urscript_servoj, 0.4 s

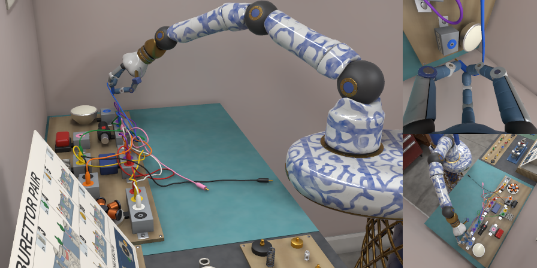R joints 46 64 29 53 -3 21 -30, 769 -372 960, 75 -12 -65, 64 -14 76, 14, tips 0 -28 146, 8 -3 140, -7 -3 140. Torso joints 538. Base. Camera 407 1186 1476, 4 -91 -41, -100 -4 1
servoj([0.7962, 1.1244, 0.5051, 0.9281, -0.0447, 0.3697, -0.5192])
rq_move(230)
set_thumb([0.000, -0.028, 0.146])
set_index([0.008, -0.003, 0.140])
set_middle([-0.007, -0.003, 0.140])
set_torso([0.538])
set_base([0.000, 0.000, 0.0000])

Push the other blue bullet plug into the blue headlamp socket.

servoj([0.7273, 1.2563, 0.4943, 0.7980, -0.0613, 0.3040, -0.5366])
rq_move(222)
set_thumb([0.000, -0.027, 0.146])
set_index([-0.011, -0.006, 0.128])
set_middle([0.011, -0.006, 0.128])
